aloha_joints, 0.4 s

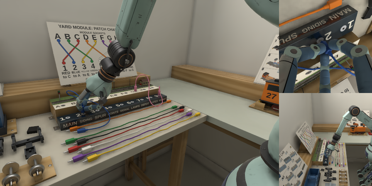R joints -9 35 111 102 18 -136, 543 177 64, 42 40 -82, 54 61 58, 11, tips 0 -8 144, 15 6 147, -15 7 146. Torso joints 271. Base. Camera -39 349 326, 76 -56 -33, -58 -81 4
[-0.164, 0.615, 1.930, 1.779, 0.319, -2.380, 0.08, 0.000, -0.008, 0.144, 0.015, 0.006, 0.147, -0.015, 0.007, 0.146, 0.271, 0.000, 0.000, 0.000]

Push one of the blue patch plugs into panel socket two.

[-0.212, 0.610, 1.800, 0.746, 0.290, -1.308, 0.11, 0.000, -0.015, 0.146, 0.016, 0.007, 0.147, -0.015, 0.007, 0.146, 0.271, 0.000, 0.000, 0.000]
